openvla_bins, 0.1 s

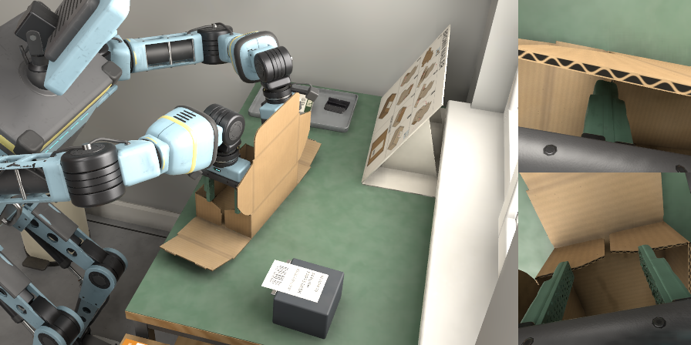R -77 64 1473, -1 78 62, -85 -33 40, 66. L 68 -69 1604, 17 86 48, -53 49 -69, 0. Base. Camera 1046, 2 -78 -62

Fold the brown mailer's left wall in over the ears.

128 128 128 128 128 128 153 132 116 140 127 125 130 0 128 128 128
